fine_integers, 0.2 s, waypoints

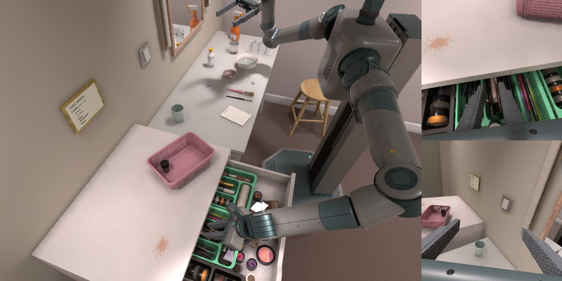R 590 -195 465, 72 64 -28, 67 -75 0, 128. L 545 682 80, 64 -14 -75, -22 -98 0, 28. Camera 493 1017 949, 9 -66 -75, -99 -14 0
58969,-19526,46535,-20704,-7929,-15606,12800,54470,68155,8020,28564,-3115,10694,2809

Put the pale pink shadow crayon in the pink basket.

59018,-19496,46519,-20692,-7925,-15616,12800,55045,67970,7315,28550,-3035,10706,1211
